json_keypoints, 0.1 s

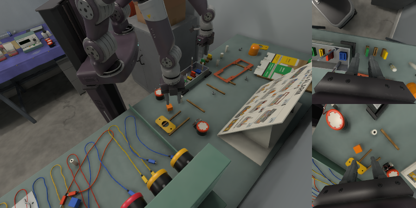R 340 -297 100, 0 0 -100, 100 10 0, 40. L 532 85 78, -1 -1 -100, 75 66 -1, 28. Base. Camera 351 -757 618, -13 64 -75, 99 4 -13
{"right": {"points": [340.4, -297.0, 220.3, 310.2, -300.1, 100.4, 369.9, -294.2, 100.2]}, "left": {"points": [533.3, 85.9, 198.3, 550.2, 101.2, 78.0, 513.9, 69.2, 78.6]}, "base": [0.0, 0.0, 0.000]}

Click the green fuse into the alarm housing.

{"right": {"points": [340.1, -296.9, 220.3, 309.8, -300.0, 100.4, 369.6, -294.2, 100.2]}, "left": {"points": [537.6, 94.1, 189.0, 555.4, 109.7, 68.9, 519.0, 77.8, 69.1]}}
